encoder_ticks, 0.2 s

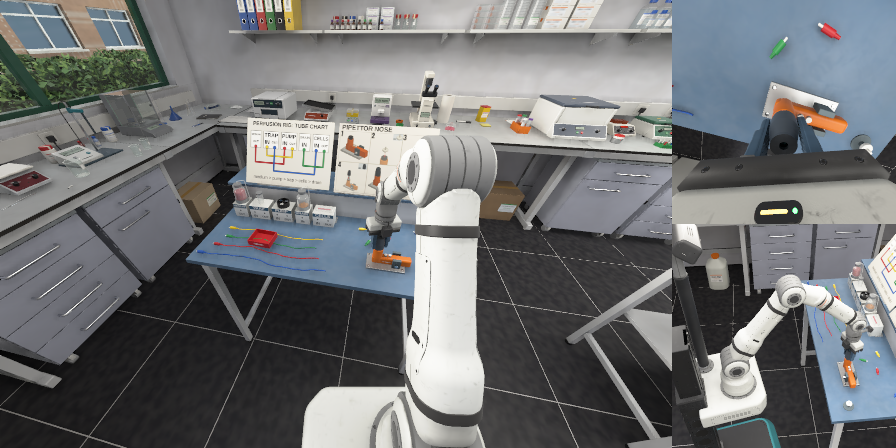R joints 1 31 101 1 47 167, 599 -11 954, 0 1 -100, 20 -98 -1, 37. Torso joints 505. Base. Head 0 40. Camera 9 151 1546, 77 0 -64, 0 -100 0
2063,2401,3200,2055,2588,3944,37,505,0,0,2048,2048,2502

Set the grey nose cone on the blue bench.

2066,2402,3196,2055,2591,3935,1,505,0,0,2048,2049,2502
